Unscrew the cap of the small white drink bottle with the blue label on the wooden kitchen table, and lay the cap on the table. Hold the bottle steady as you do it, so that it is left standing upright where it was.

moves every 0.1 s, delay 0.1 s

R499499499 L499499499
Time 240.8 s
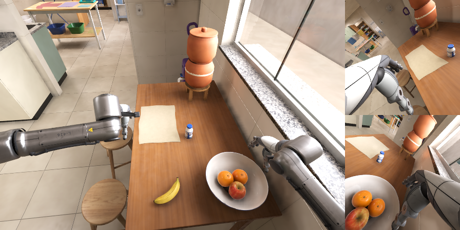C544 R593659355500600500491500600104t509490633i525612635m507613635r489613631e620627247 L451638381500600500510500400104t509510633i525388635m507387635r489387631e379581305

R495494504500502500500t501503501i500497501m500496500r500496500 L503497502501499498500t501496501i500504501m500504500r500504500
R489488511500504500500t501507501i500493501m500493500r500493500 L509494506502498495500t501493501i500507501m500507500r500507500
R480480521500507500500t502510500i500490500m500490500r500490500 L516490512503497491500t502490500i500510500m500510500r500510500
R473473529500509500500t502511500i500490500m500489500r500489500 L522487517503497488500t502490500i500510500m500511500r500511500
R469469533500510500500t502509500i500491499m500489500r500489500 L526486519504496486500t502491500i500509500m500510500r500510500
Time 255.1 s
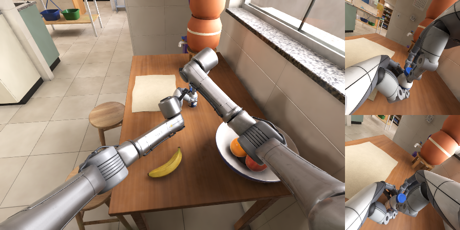C544 R526623429500600500499500600024t515529634i526568636m506570636r489563631e566601329 L527636429578550538544500410034t514476634i525427635m507426635r489429631e453608312

Rt502530489 Lt502468490
Rt502530489 Lt502468490i497516495
Rt502530489 Lt502468490
R499498499500495500500t502530489 Lt502468490
R499498499500485500500t501530489 Lt502468490
R500498499500473500500t501530489 Lt502468490
R501498498500461500500t501530489 Lt502468490
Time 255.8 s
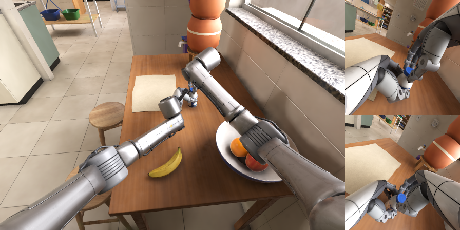C544 R526623429500600500485500599024t515529634i526568636m506570636r489563631e567600329 L527636429578550538544500410034t514476634i524426635m506426635r489429631e453608312

R501497498500454500500t501530489 Lt502468490
R500497498500452501500t501530489 Lt502468489
R500497499500455501500t501530489 Lt502468489
R500497499500462501500t501530489m500488495 Lt502468490
R500497499500473501500t501530489 Lt502468490
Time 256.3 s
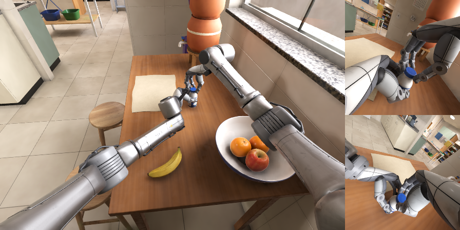C544 R527623429501600500420501560024t515529634i526568636m506570636r489563631e574590333 L527636429578550538544500410034t514476634i524426635m506426635r489429631e453608312

R499497498500486501500t501530489 Lt502468490
Rt501530490 Lt501468490i499517495
Rt501530490 L499498498t501468490
Rt501530489 Lt501468490
Rt500517495i498488496m500493497 Lt501468490
R499497499t500502500i500499500m500499500 Lt501468490
Rt500499500i500501500m500501500r500501500 Lt501468490
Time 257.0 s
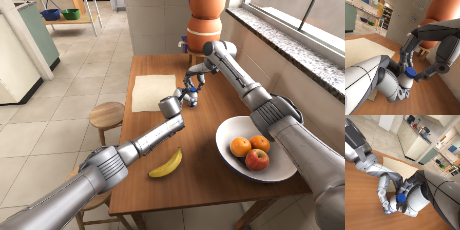C544 R527623429500600500411500545025t515528634i526568636m506571636r489563631e572584336 L527636429578550538544500410034t514476634i525426635m506426635r489429631e453608312

R500497498 Lt501468490
Rt500500499i500501500m500501500r500502500 Lt501468490
Rm500501500r500502500 Lt501468490
R499498498500506500500t499496499i500504499m500504499r500505500 Lt501468490
R499498498500517500500t499493500i499510499m500507499r500510500 Lt501468490
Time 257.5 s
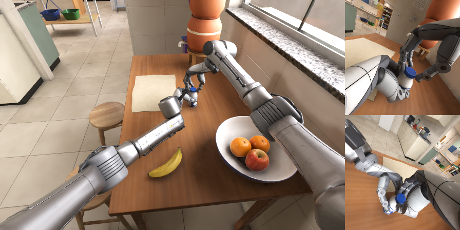C544 R527622429500600500411500545029t515526633i526571636m506573636r489565631e572584336 L527636429578550538544500410034t514476634i525426635m506426635r489429631e453608312

R499499498500529500500t499495501i499510499m500506500r500513500 Lt501468490
R499499499500539500500t500499501i499505500m500503500 Lt501468490
R498499499500546499500i499500500 Lt501468490
R497499499501549499500i500498500r500502500 Lt501468490
R497499499501550499500 Lt501468490
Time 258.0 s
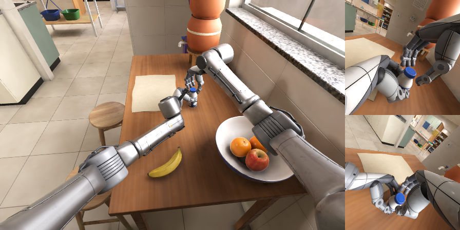C544 R527622429500600499447501585041t514522634i525580635m506579635r489579631e575594331 L527636429578550538544500410034t514476634i525426635m506426635r489429631e452608312

R498500499500549499500i500499500 Lt501468490
R498499499500548499500 Lt500468490
R498499499501547499500 Lt500468490
R498499499500543498500 Lt500468490
R499499499500536498500 Lt500468490
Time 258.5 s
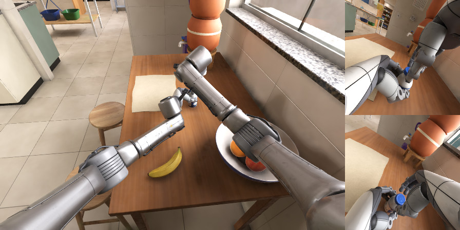C544 R527622429498600500531501595040t514522634i525579635m506579635r489579631e560599330 L527636429578550538544500410034t514476634i525426635m506426635r489429631e453608312

R499498498500526498500 Lt500468490
R499499498500513498500 Lt500468490
Lt500468490
Lt500468490
Lt500468490
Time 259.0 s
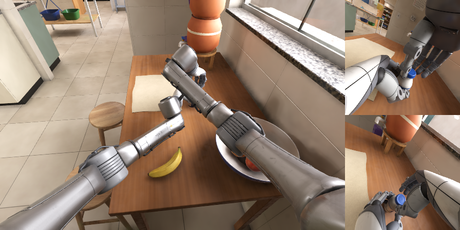C544 R527622429500600500565500576040t514522634i525579635m506579635r489579631e549594332 L527635429578550538544500410034t514476634i525426635m506426635r489429631e453608312

R500499498500500500500t500503500i500497500m500497500r500497500 Lt500468490
R500501498t501505500i500495500m500495500r500495500 Lt500468490
Ri500495500r500495500 Lt500468490
R500501499t500501500i500495500m500495500r500495500 Lt500468490
Ri500498500m500498500r500495500 Lt500468490
Rt500507498i500497499m500499499r500495500 Lt500468490
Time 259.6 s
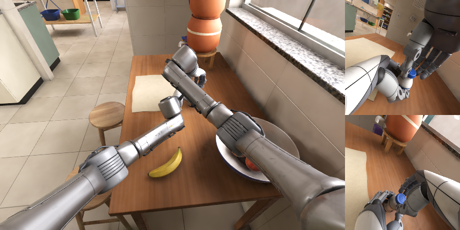C544 R527623429500600500565500576031t514525634i525573635m506573635r489573631e549595332 L527636429578550538544500410034t514476634i525426635m506426635r489429631e453608312

Rt501518495i499492497m500497498r500497500 Lt500468490
Rt503529491i498486495m500494497 Lt500468490r501503499
R500498498500495500500t503530490i498485495m500493497 Lt500468490
R500498498500485500500t502529490i498484495m500492497r500499500 Lt500468490
R500498499500472500500t502528490i498483495m500491497 Lt499468490r500503500
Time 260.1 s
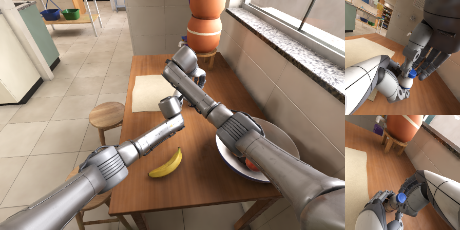C544 R527623429500600500563500578025t515530633i525571634m506572634r489569631e550595332 L527636429578550538544500410034t514476634i525426635m506425635r489428631e453608312

R500498499500461500500t502528490 Lt499468490
R500498498500453501500t502528490r500499500e540507496 Lt499468490
R501498498500450501500t502527491 Lt499468490r500504499
R501498498500449501500t502526491i499484495m500492498 Lt499468490
R500497499500450501500t501525492i499485495 Lt499468490
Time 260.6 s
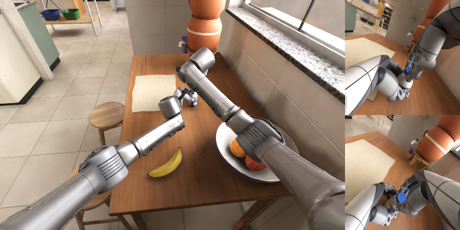C544 R526623429501600500490500600025t515530633i524571635m506572634r489568631e570599330 L527635429578550538544500410034t514476634i525426635m506425635r489428631e453608312

R500498499500451501500t501524492 Lt499468490
R500498499500453502500t501522493i498486496m500493498 Lt499468490
R500498499500457502500t501521493i498487496 Lt499468490
R500497499500463501500t500520494 Lt499468490
R500497499500473501500t500520494i498487496 Lt499468490
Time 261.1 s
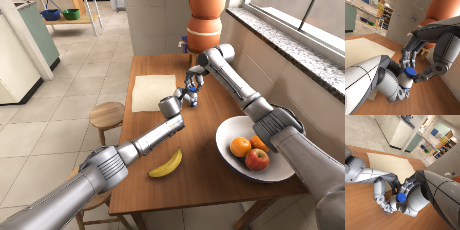C544 R527623429501600500425501566025t515530633i525571635m506572635r489568631e575590333 L527635429578550538544500410034t514476634i525426635m506425635r489429631e453608312

R499497498500486501500t500520494 Lt499468490
Rt500520494 Lt499468490
R499498498t500520494 Lt499468490
Rt500521494 Lt499468490
Rt500512497i499492498m500496498 Lt499468490
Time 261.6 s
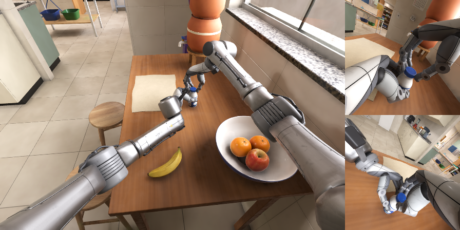C544 R527622429500600500411500545025t515530633i525571635m506572635r489568631e573584336 L527635429578550538544500410034t514476634i525426635m506425635r489429631e453608312

R499497499t500501500i500499500m500499500 Lt499468490
Rt500499500i500501500m500501500r500501500 Lt499468490
Lt499468490
R499498498500505500500t500500499i500501500m500501500r500502500 Lt499468490
R499498498500516500500t500499500m500501500r500502500 Lt499468490
R499498498500529500500t499496500i500504500m500504500r500505500 Lt499468490
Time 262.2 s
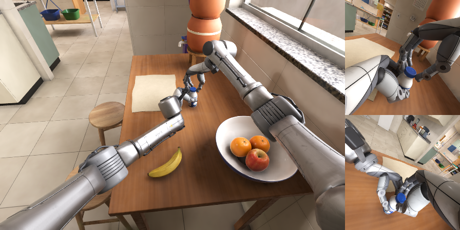C544 R527622429500600500412500547029t515528634i526573635m506574635r489569631e573584336 L527635429578550538544500410034t514476634i525426635m506425635r489429631e453608312

R500498498500540500500t499495500i499506500m500505500r500508500 Lt499468490
R499498499500547500500r500509500 Lt499468490
R498499499501549500500i500502500 Lt499468490
R497499499501549499500t500499501 Lt498468490
R498499499500549499500i500499500 Lt498468490
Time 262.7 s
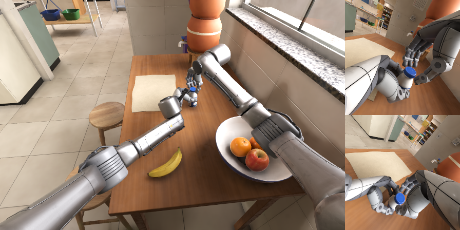C544 R527621429499600499463500593040t514523633i525579636m506579635r489579631e574596330 L527635429578550538544500410034t514476634i525426635m507425635r489429631e452608312

R499498500500549499500 Lt498468490
R499499499500547499500 Lt498468490
R499499499500543498500 Lt498468490
R499498499500536498500 Lt498468490
R499498498500526498500 Lt498468490
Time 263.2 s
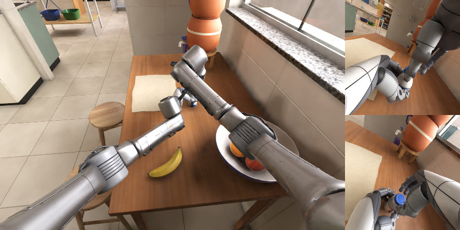C544 R527621429498600500545501589040t514522634i525578635m506579635r489579631e557597331 L527635429578550538544500410034t514476634i525426635m507425635r489429631e453608312

R499499498500514498500 Lt498468490
Lt498468490
Lt498468490r501504499
Lt498468490
Lt498468490
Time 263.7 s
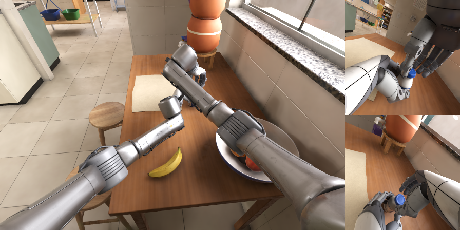C544 R527621429500600500565500576040t514522634i525578635m506579635r489579631e549594333 L527635429578550538544500410034t514476634i525426635m507425635r490428631e453608312

Rt500502500i500498500m501498500r500498500 Lt498468490
R499500498t501506500i500495500m501495500r500495500 Lt498468490
R499501498i500495500r500495500 Lt498468490
Rt501505500i500495500m500495500r500495500 Lt498468490
Rt500501500i500498500m500498500r500494500 Lt498468490
Rt501508498i500497499m500498499r500494500 Lt498468490
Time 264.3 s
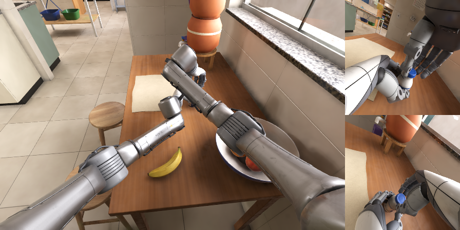C544 R527621429500600500565500576030t515527635i525573636m507573635r489574631e549594333 L527635429578550538544500410034t514476634i525426635m507425635r490428631e453608312

Rt502520494i499491497m499496498r500496500 Lt498468490
Rt503531489i498485495m499493497 Lt498468490
R500499499500499500500t503531489i498483495m499492497 Lt498468490
R500498499500490500500t503530489i498482494m500490497r500499500 Lt498468490
R500498499500479500500t502529490 Lt498468490
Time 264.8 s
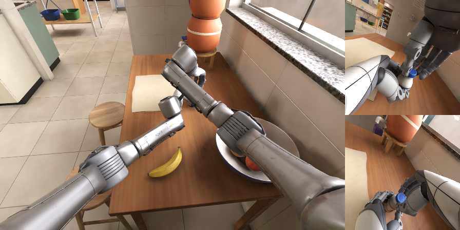C544 R527622429500600500561500579025t515531633i525572635m506572635r489569631e551595332 L527635429578550538544500410034t514476634i525426635m507425635r490429631e453608312

R500498499500466501500t502528490 Lt498468490
R500498499500456501500t502527491i498484495m500492497e539509495 Lt498468490
R500498498500450501500t501524492i498486496m500493498 Lt498468490
R500498498500449501500t501523493m500494498 Lt498468490
R500498498500450501500t501521493i499487496 Lt498468490
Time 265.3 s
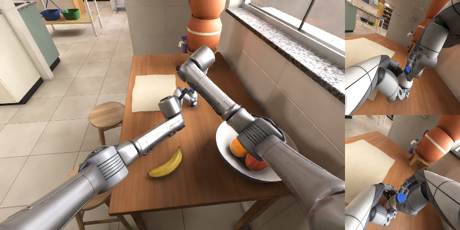C544 R526622429501600499499501600025t515530634i525572635m506572635r489568631e565599330 L527635429578550538544500410034t514476634i525426635m507425635r490429631e453608312

R500498499501450501500t501520494 Lt498468490
R500498499501451502500t500519494i499488496 Lt498468490
R500498499500454502500t500520494 Lt498468490
R500497499500460501500t500520494i498487497 Lt498468490
R499497498500467501500t500522493i498486496m500493497 Lt498468490
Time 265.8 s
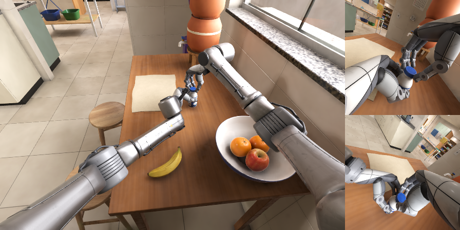C544 R527622429501600500424501565025t515530634i525571635m506572635r489568631e576590333 L527635429578550538544500410034t514476634i525426635m507425635r490428631e452608312

R499495498500480501500t500523493i498485496 Lt498468490
R499493498t500523493 Lt498468490
R499490498t500522493 Lt498468490
R500488498t500522493i498486495 Lt498468490
R499491499t500522494 Lt498468490
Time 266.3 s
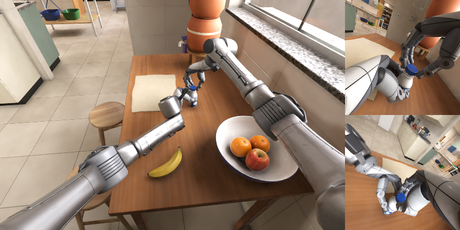C544 R527618429500600500411500545025t515530634i525572635m506572635r489568631e574582337 L527635429578550538544500410034t514476634i525426635m507425635r490428631e452608312

Rt500521494 Lt498468490
Rt500523493 Lt498468490
Rt500523492 Lt498468490
R501498498t500523492i498486496 Lt498474493i499513497m500508498r500503500
R509498502500503500500t500523493 Lt499490498i500505499m500503499r500501500
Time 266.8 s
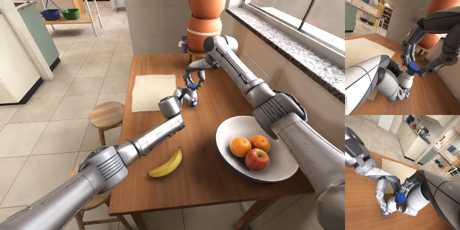C544 R527618429500600500411500545025t515530634i525571635m506572634r489568631e574581337 L527635429578550538544500410034t514476634i525426635m507425635r490428631e452608312

R520498506500506500500t500523492 Lt500501500i500499500m500499500r500499500
R531502510500510500500t499523492i498485495
R537508513500513500500t499523493 Li499499500m500499500r500499500
R537518513500514500500t499523493 Lt500500499i500499500m500499500r500499500
R532526511500514500500t499523493 Lt500502500i500498500m500497500r500497500
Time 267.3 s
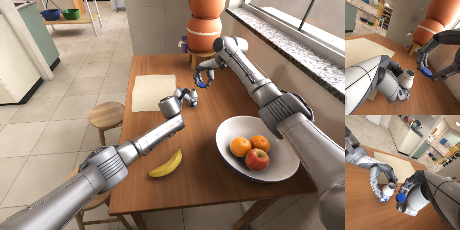C544 R540620434500600499419500559025t515531634i524572635m506572635r489568631e578581336 L527635429578550538544500410038t514479634i525424635m507424635r490427631e452608312

R523535507501514499500t499523493 Lt499505500i500493500m500494500r500493500
R515541504501514499500t499523493i499485496 Lt499507500i500490500m500491500r500488500
R507540501501512499500t498522493i499486496m501493498 Lt499508500i500489500m500490500r499487500
R503534500501510500500t498522493 Lt499509500i500489500m500489500r499486500
R500524499501507500500t498521493 Lt499508500i500491500m500491500r499489500
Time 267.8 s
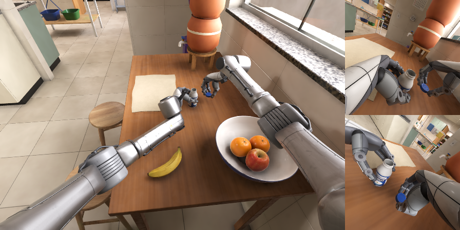C544 R550639438500600499435500576025t515530634i525572635m507572635r489568631e578588334 L527635429578550538544500410057t513486634i525413635m507413635r489414631e452608312

R499515498t498520493m500493498
R498508498t498520494i498487496
R499504498t498520494
R499501498t498521493i498486496
Rt498522493
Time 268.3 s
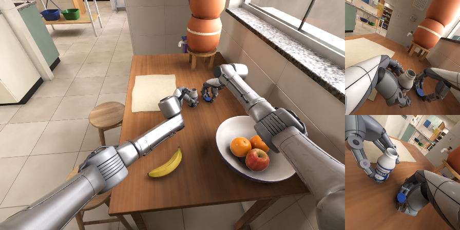C544 R550646438500600500438500579025t515530634i525572635m507572635r489568631e576591332 L527635429578550538544500410071t511493634i525406635m507406635r489405631e452608312

Rt498521493
Rt498522493
Rt498521493
Rt498521493
R498499497t498521493
Rt498521493
Rt498521493
Rt498521493
Rt497521493
Rt497521493
Rt498512497i499492498m500496499 L497497498t500502500i500498500m500498500r500498500
Rt500501500i500499500m500499500 L494494496t499504500i500496500m500495500r500496500
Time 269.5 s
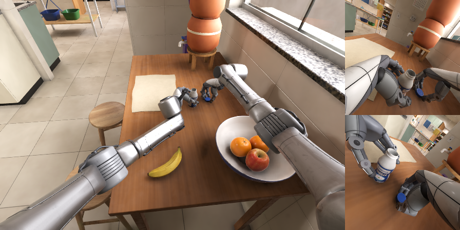C544 R550646438500600500438500579025t515530634i525572635m507572635r489568631e577591332 L527635429578550538544500410071t511493634i525406635m507406635r489405631e452608312

Rt500499500i500501500m500501500r500501500 L489491494m500496500
L485487492
Rt500500499i500501500m500501500r500502500 L484485491
Rt500499500i500501500m500502500r500502500 L484483491
R499494498t499496500i500505500m500505500r500505500 L485482491
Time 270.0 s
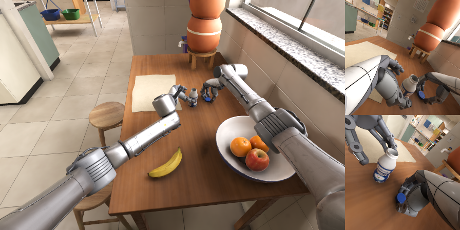C544 R550646438500600500438500579029t515528633i525573635m507574635r489569631e577591332 L521630426578550538544500410079t511497634i525402635m507402635r488401631e444610312

R499483497t499491500i499510500m500510500r500511500 L485481492e477495503
R499469497t498489500i499512500m500511500r500515500 L486480492
R500457496i500508500 L487479493
R499451495m500503500r500507500 L488480493
R500449493 L489480494
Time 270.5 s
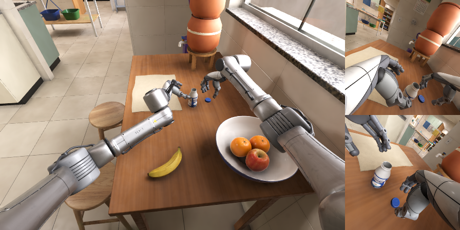C544 R550632437500600500438500579052t513517634i525585635m507586635r489585631e580590332 L514620423578550538544500410079t511497634i525402635m507402635r488401631e432609312

R499453492 L491482495
R499460491e508485504 L494485496
R499472493 L496490497
R500486496 L497495498
hold
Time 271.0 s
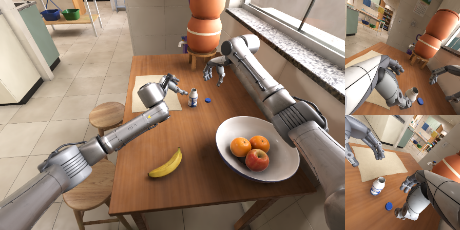C544 R550614434500600501438500579054t513516634i525586635m507586635r489586632e587585333 L510614421578550538544500410079t511497634i525402635m507402635r488401631e426607313

hold
hold
R499498498
hold
hold
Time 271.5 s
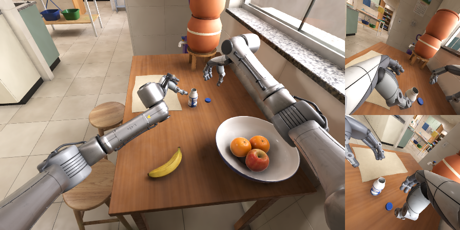C544 R550614434500600500438500579054t513516634i525586635m507586635r489586632e587584333 L510614421578550538544500410079t511497634i525402635m507402635r488401631e426607312

R499498499
hold
hold
hold
hold
hold
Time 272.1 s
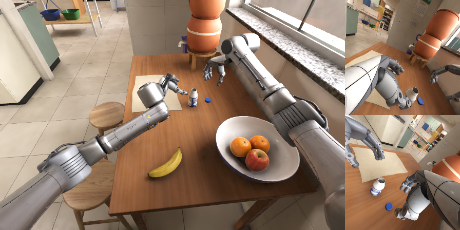C544 R550613434500600500438500579054t513516634i525586635m507586635r489586632e587584333 L510614421578550538544500410079t511497634i525402635m507402635r488401631e426607312

hold
hold
hold
hold
hold
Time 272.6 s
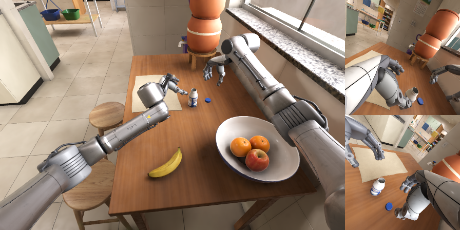C544 R550613434500600500438500579054t513516634i525586635m507586635r489586632e587584333 L510614421578550538544500410079t511497634i525402635m507402635r488401631e426607312

done
